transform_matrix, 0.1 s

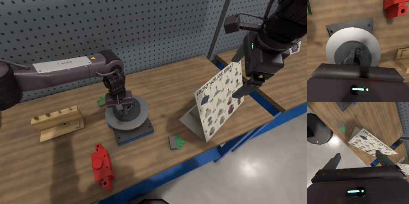R 444 -235 454, 29 0 -96, 94 -19 28, 110. L 542 148 143, 0 0 -100, -16 99 0, 18. Base. Head 0 50. Camera 133 -1 716, 63 0 -77, 0 -100 0
right matrix: 0.184 0.939 0.290 0.444 0.981 -0.192 -0.001 -0.235 0.055 0.284 -0.957 0.454; gripper: 0.110
left matrix: -0.987 -0.162 0.001 0.542 -0.162 0.987 0.000 0.148 -0.001 0.000 -1.000 0.143; gripper: 0.018
base: 0.000 0.000 0.000
head: -0.001 0.879

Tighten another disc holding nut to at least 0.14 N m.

right matrix: 0.184 0.939 0.290 0.444 0.981 -0.193 0.000 -0.235 0.056 0.284 -0.957 0.454
left matrix: -0.992 0.126 0.000 0.542 0.126 0.992 0.001 0.147 0.000 0.001 -1.000 0.144; gripper: 0.000
